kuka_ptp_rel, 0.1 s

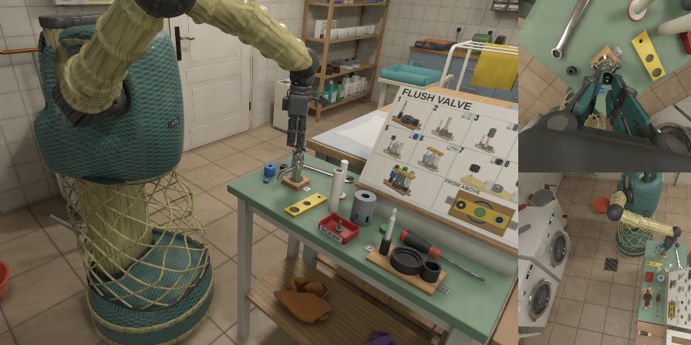R joints 129 18 59 112 121 64 66, 605 68 161, 0 0 -100, 18 -98 0, 17. Torso joints 515. Camera 880 -894 587, -33 81 -48, 92 40 3

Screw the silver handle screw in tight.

PTP_REL {A1 -1.35, A2 0.92, A3 1.57, A4 0.10, A5 -1.37, A6 1.51, A7 -10.69}
